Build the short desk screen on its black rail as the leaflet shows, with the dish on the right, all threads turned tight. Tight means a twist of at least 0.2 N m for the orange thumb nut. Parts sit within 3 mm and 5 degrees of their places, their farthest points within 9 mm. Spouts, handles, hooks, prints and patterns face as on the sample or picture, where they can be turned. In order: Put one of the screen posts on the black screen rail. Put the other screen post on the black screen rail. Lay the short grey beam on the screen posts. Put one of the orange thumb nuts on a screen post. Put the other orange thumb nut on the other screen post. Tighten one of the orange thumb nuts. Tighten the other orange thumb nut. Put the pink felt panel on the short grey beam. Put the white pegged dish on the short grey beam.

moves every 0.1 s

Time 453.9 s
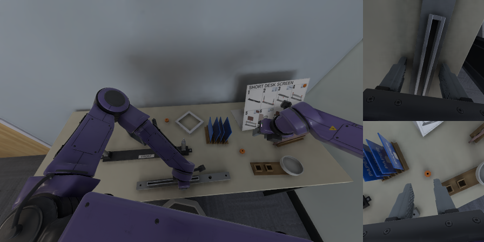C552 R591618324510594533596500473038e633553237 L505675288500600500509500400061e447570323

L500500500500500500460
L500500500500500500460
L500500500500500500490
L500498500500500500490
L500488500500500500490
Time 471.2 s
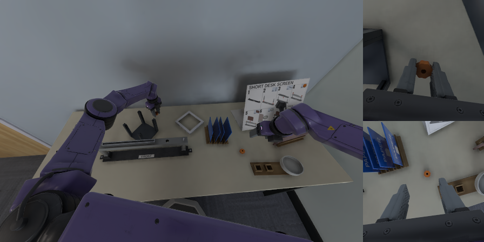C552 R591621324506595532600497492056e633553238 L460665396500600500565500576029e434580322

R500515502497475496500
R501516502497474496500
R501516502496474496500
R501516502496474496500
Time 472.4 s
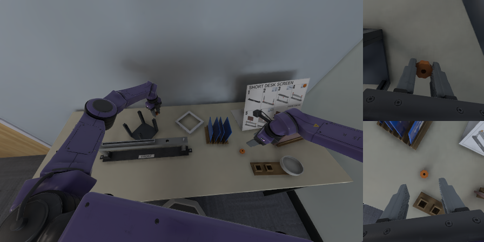C552 R592636326495598521572489569056e632553245 L460665396500600500565500576029e434580322

R501516501497474496500
R501516501497474496500
R502515501497474496500
R502515501497474496500
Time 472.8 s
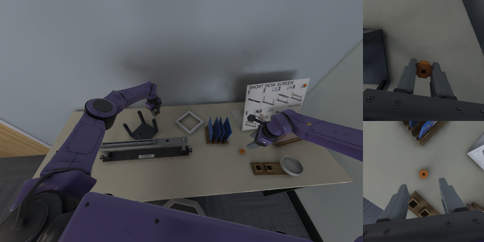C552 R592641326494599516549489586056e630553249 L460665396500600500565500576029e434580322

R502515502497474496500
R502516502496474496500
R502516502496474496500
R502516501496474497500
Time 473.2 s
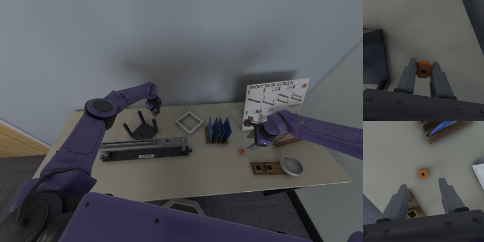C552 R593646327494599510523491597056e628553254 L460665396500600500565500576029e434580322

R502515501497474497500
R502515501497474497500
R502515502497474496500
R502516502497475496500
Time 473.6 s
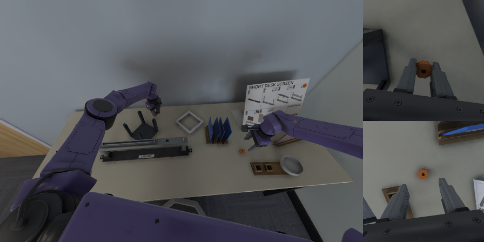C552 R594651327496600505495495600056e626553259 L460665396500600500565500576029e434580322

R502516502497475496500
R502518501497476496500
R502525501497480497500
R502532501498485498500
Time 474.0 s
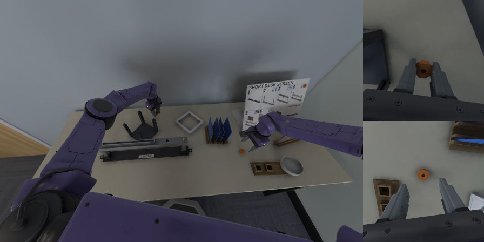C552 R594656328499600501470499595056e624555264 L460665396500600500565500576029e434580322

R501534501499491499500
R501531500
R500521500
hold
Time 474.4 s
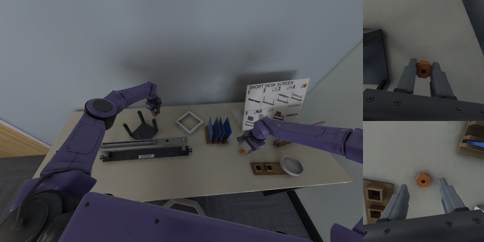C552 R595666328500600500462500593056e622559268 L460665396500600500565500576029e434580322

hold
hold
hold
R500510499
R500519499
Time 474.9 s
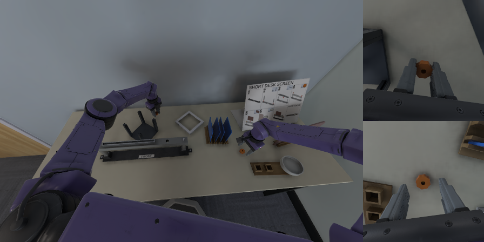C552 R595667328500600500462500593056e622560269 L460665396500600500565500576029e434580322

R500524499
R500523500
R500516500
hold
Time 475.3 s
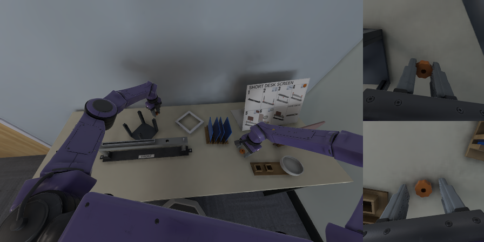C552 R595675328500600500462500593056e621564271 L460665396500600500565500576029e434580322

hold
R500501500501501500462
hold
R500500500500500500500
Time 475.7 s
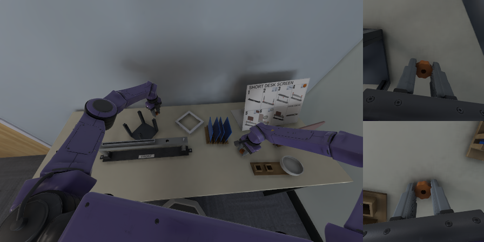C552 R595675328500600500463500593029e621564271 L460665396500600500565500576029e434580322

hold
R500498500
R500489500
R500478500
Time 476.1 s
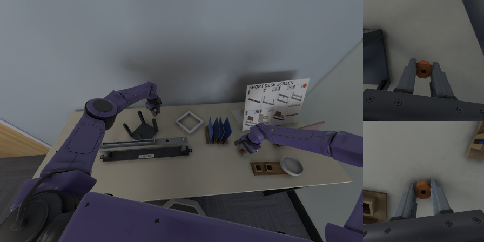C552 R595675328500600500462500593028e621564271 L460665396500600500565500576029e434580322

R500471500
R500471499
R499480499
R500489500
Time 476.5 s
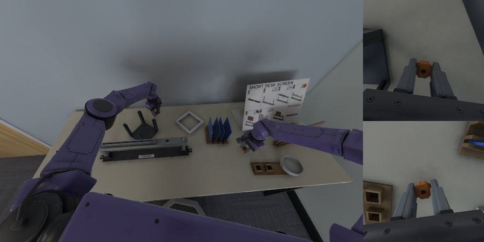C552 R595666328500600500462500593028e622559268 L460665396500600500565500576029e434580322

hold
R500498500
hold
hold
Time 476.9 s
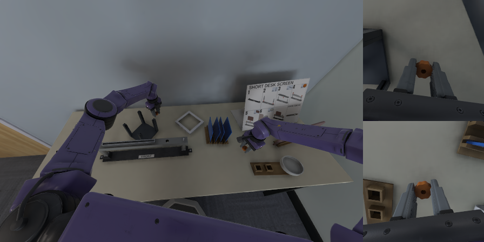C552 R595665328500600500462500593028e622559268 L460665396500600500565500576029e434580322

hold
hold
R499491498 L498492494
R498479495 L496482486
R496463491 L494468475
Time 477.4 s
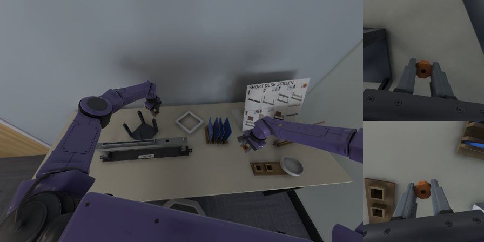C552 R594662327500600500462500593028e623558266 L459663394500600501565500576029e431577322

R494450487 L491458465
R493441484 L489451459
R493437483 L488447456
R493435483 L488447454
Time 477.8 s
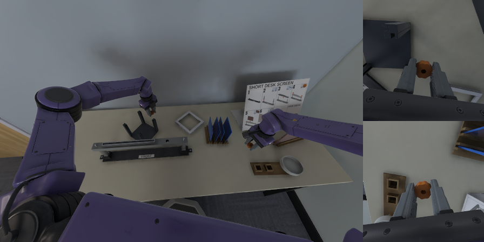C552 R592645323500600501462499593028e625550258 L456648383500600501565499576029e416564317

R493435483 L489447452
R493437483 L490450449
R493442484 L492453446
R495453487 L495458443
